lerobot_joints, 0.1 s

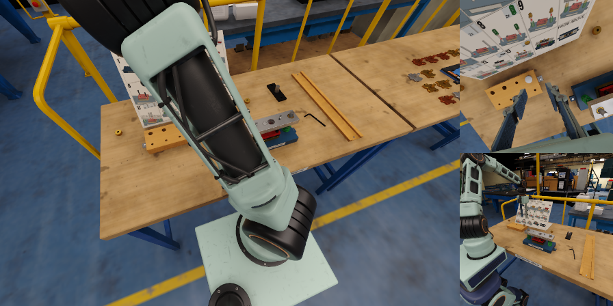R joints -42 31 -46 96 25 64 -4, 521 70 162, -1 0 -100, -13 -99 0, 48. Torso joints 384. Base. Camera -15 112 626, 50 -18 -85, -34 -94 0
{"j1.pos": -42.0, "j2.pos": 31.4, "j3.pos": -46.1, "j4.pos": 96.3, "j5.pos": 24.7, "j6.pos": 63.5, "j7.pos": -3.6, "grip.pos": 35, "t1.pos": 383.6, "forward.pos": 0.0, "left.pos": 0.0, "turn_left.pos": 0.0}

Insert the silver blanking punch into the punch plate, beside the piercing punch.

{"j1.pos": -40.4, "j2.pos": 34.6, "j3.pos": -42.2, "j4.pos": 95.8, "j5.pos": 26.5, "j6.pos": 59.6, "j7.pos": -8.5, "grip.pos": 35, "t1.pos": 383.6, "forward.pos": 0.0, "left.pos": -0.2, "turn_left.pos": 0.0}
